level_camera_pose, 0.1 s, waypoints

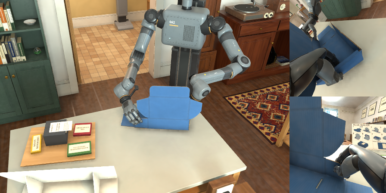R -19 975 1137, 59 73 -34, -14 -32 -94, 0, tips 16 38 123, 24 52 124, 6 50 122, -13 47 120. L 254 980 1174, 23 97 -3, 97 -23 -11, 13, tips 18 -30 121, 25 -60 121, 6 -59 119, -13 -41 60. Base. Camera 1829, 1 58 81, 100 -1 0
R495744534559573466486468406000t500500500i500500500m500500500r500500500 L564745543523597497597477489013t500500500i500500500m500500500r500500500 B500500500

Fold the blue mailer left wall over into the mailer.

R496746535559573467487468406000t503529486i497472483m500492496r500496498 L563745543523597497597477489000t503473490i499506499m500505499r500500498
